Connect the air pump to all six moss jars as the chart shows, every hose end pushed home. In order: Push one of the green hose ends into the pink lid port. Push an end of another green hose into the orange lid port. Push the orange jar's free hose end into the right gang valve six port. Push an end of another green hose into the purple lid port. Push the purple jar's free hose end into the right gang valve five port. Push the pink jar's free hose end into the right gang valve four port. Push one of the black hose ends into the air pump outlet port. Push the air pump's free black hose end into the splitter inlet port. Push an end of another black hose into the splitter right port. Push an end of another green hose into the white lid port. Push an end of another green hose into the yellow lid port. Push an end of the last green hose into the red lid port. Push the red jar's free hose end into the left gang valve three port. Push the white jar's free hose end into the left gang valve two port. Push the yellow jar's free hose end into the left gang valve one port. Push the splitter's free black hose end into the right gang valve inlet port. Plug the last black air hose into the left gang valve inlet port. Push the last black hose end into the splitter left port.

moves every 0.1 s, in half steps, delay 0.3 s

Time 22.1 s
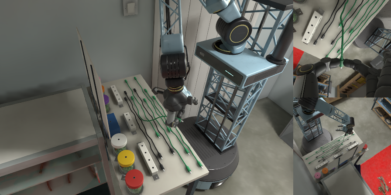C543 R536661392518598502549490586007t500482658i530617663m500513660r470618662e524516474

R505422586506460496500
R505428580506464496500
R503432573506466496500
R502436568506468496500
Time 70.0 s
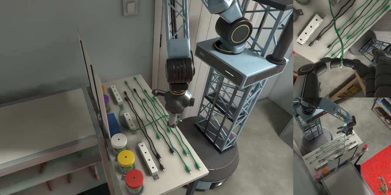C543 R535663396510599513537484591005t500483659i530595677m500511661r470601674e529513469

R507414587512468489500
R508420583511470491500
R508426577511472491500
R506432570511474493500
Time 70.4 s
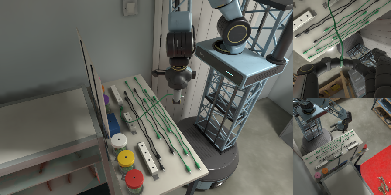C543 R536645414512597521513478597005t500483659i530595677m500511661r470601674e538503487

R505440561510478495500
R506448553508482494500
R507452549508482494500
R504456546508484496500e563476515
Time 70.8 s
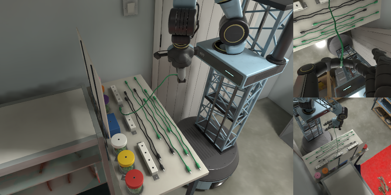C543 R538629430511595529493472596005t500483659i530595677m500511661r470601674e554494499

R503460541508486496500e560480510
R502464537507488498500e551484513
R503466535507488498500e526494530
R502466537505488497500e495508553
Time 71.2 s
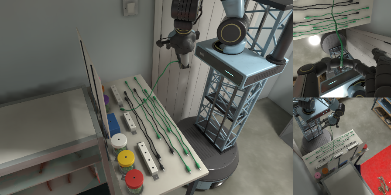C543 R539619440509593535479468592005t500483659i530595677m500511661r470601674e568488504

R501464542505488497500e466524582
R496460551506488500500e461530592
R494458557508488501500e478526583
R482470553508500503500e501516555
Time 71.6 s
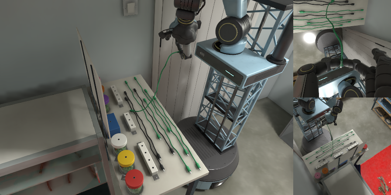C543 R539612448507592539471465589005t500483659i530595677m500511661r470601674e574487510

R459496545504520508500e513502519
R437522536500536513500e515490486
R432538526499540516500e513484462
R435542516501536523500e515484450
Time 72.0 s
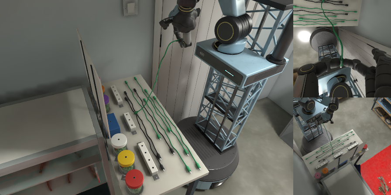C543 R537604459503591542466461586005t500483659i530595677m500511661r470601674e570492528

R441538512502528530500e520482446
R443530513504520537500
R446524516507512542500
R448522516511506544500e525482443
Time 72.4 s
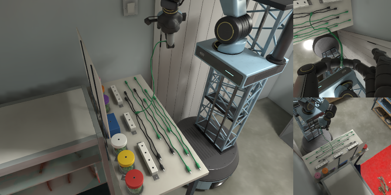C543 R524610465505591541493459591004t500483659i530595677m500511661r470601674e572490522

R450522517514502545500e503492454
R450522517515500543500e468506477
R452520518518500542500e434520497
R454520516518500540500e407532507
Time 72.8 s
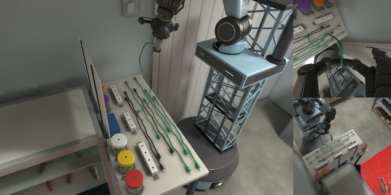C543 R513616468486588546515456588004t500483659i530595677m500511661r470601674e577486511

R453520514519498538500e394544507
R456520513520496536500e399544492
R456520513520496534500
R458520513523498533500
